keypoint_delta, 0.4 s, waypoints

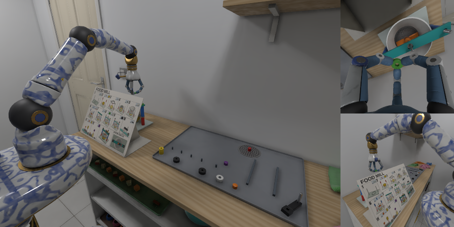R -228 285 1018, 0 100 -1, 4 1 100, 20, tips 0 -18 132, 16 9 132, -15 9 132. Base. Camera 504, 0 38 92, 100 0 0

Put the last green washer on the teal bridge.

R416472567497499516502499485t500503499i496498498m504498498 B500500500
